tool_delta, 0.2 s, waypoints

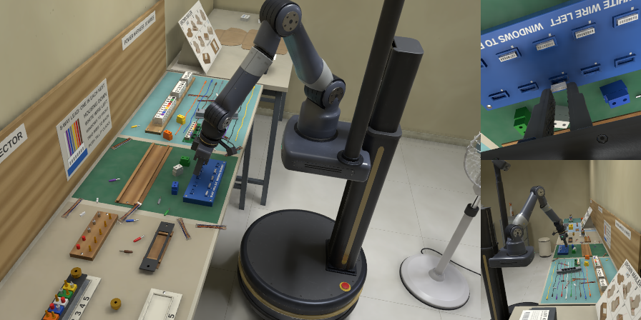R -76 869 1128, -26 96 4, -17 -1 -99, 17. Base. Camera 922, 4 59 81, 100 -8 0

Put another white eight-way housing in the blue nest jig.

R500500501500500500483
